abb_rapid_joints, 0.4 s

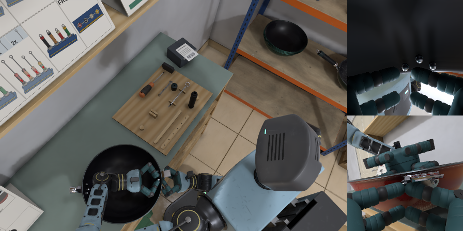R joints -26 -5 -42 89 136 -38 -58, 273 190 62, 50 81 31, 87 -47 -16, 0, tips 19 -8 109, 19 8 109, -19 6 111, -19 -7 112. L joints 68 75 -107 104 -22 78 -40, 270 183 100, -48 -86 -18, 86 -50 11, 12, tips 19 14 109, 19 -14 109, -19 -14 109, -19 14 109. Torso joints 725. Base. Camera 105 348 1090, 32 -34 -88, -60 -80 9
T_ROB_R: MoveAbsJ [-26.4,-4.8,-41.8,88.6,136.2,-38.3,-58.0], vmax, fine, tool0;
T_ROB_R: g_MoveTo 0.0;
T_ROB_R: Set_thumb [18.6,-7.6,109.3];
T_ROB_R: Set_index [18.6,7.6,109.0];
T_ROB_R: Set_middle [-18.6,6.3,110.6];
T_ROB_R: Set_ring [-18.6,-6.6,112.4];
T_ROB_L: MoveAbsJ [68.2,74.5,-106.8,104.1,-21.9,78.5,-39.8], vmax, fine, tool0;
T_ROB_L: g_MoveTo 12.1;
T_ROB_L: Set_thumb [18.6,14.2,109.2];
T_ROB_L: Set_index [18.6,-14.1,109.0];
T_ROB_L: Set_middle [-18.6,-13.9,108.9];
T_ROB_L: Set_ring [-18.6,13.7,109.4];
Set_torso [725.4];
Set_base [0.0,0.0,0.0];

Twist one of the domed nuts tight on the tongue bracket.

T_ROB_R: MoveAbsJ [-26.3,-4.8,-41.7,88.4,136.2,-38.5,-58.1], vmax, fine, tool0;
T_ROB_R: Set_thumb [18.6,-4.3,106.2];
T_ROB_R: Set_index [18.6,2.0,105.2];
T_ROB_R: Set_middle [-18.6,3.9,109.1];
T_ROB_R: Set_ring [-18.6,-4.5,111.5];
T_ROB_L: MoveAbsJ [73.9,81.8,-113.9,111.4,-19.7,63.2,17.2], vmax, fine, tool0;
T_ROB_L: g_MoveTo 12.4;
T_ROB_L: Set_thumb [18.6,14.5,109.2];
T_ROB_L: Set_index [18.6,-14.2,109.0];
T_ROB_L: Set_middle [-18.6,-13.5,108.9];
T_ROB_L: Set_ring [-18.6,13.7,109.3];
Set_torso [726.3];
Set_base [0.0,-0.1,0.0];
